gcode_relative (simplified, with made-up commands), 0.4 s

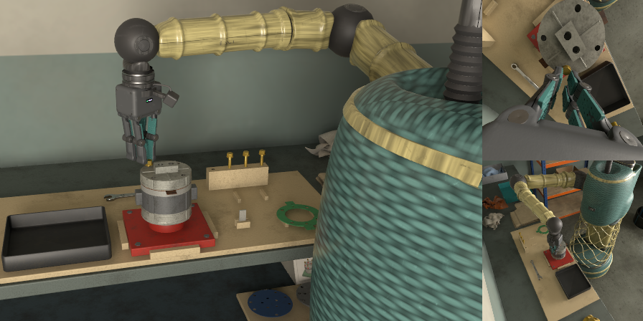R 703 13 182, 1 0 -100, -18 98 0, 12. Base. Camera -247 658 642, 66 -65 -38, -69 -72 3

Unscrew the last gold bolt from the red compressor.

G91 G1 X-9.9 Y13.4 Z0.2 A-0.2 B-0.1 C46.3 S7.2
